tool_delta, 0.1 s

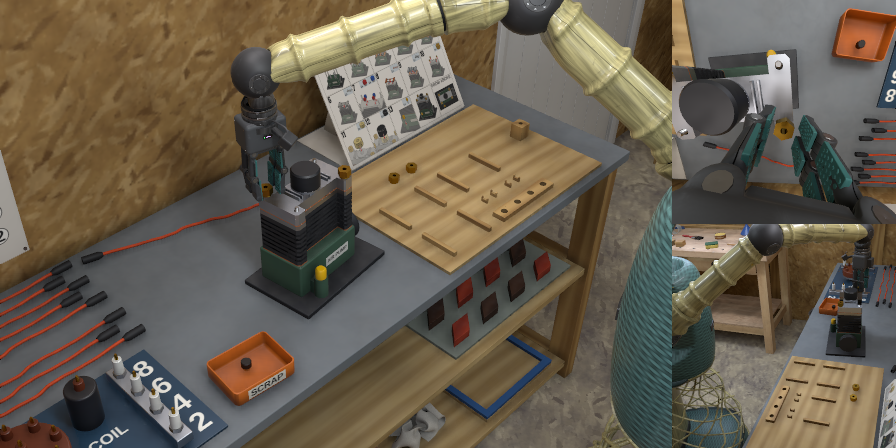R -143 954 1344, 0 100 1, -87 1 -50, 34. Camera 1197, -1 62 79, 100 1 0

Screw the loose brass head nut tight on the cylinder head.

R501500500499501446500
